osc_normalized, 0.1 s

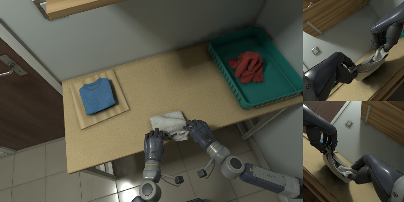R 552 -57 891, 65 24 -72, 68 24 69, 4, tips 15 34 126, 23 52 126, 3 54 127, -13 47 121, -28 49 109. L 553 69 891, 65 -23 -72, -68 24 -69, 2, tips 15 -41 123, 21 -57 126, 4 -58 124, -12 -53 122, -27 -55 109. Base. Camera 313 96 1687, 46 -4 -88, -25 -96 -9

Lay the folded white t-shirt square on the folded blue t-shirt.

[0.004, -0.001, 0.036, -0.022, 0.058, -0.010, 1.00, 0.000, 0.000, 0.000, 0.000, 0.000, 0.000, 0.000, 0.000, 0.000, 0.000, 0.000, 0.000, 0.000, 0.000, 0.000, 0.006, 0.000, 0.037, 0.019, 0.065, 0.007, 1.00, 0.001, -0.006, -0.004, -0.001, 0.008, -0.003, 0.000, 0.000, 0.000, 0.000, 0.000, 0.000, 0.000, 0.006, 0.000, 0.000, 0.000, 0.000]
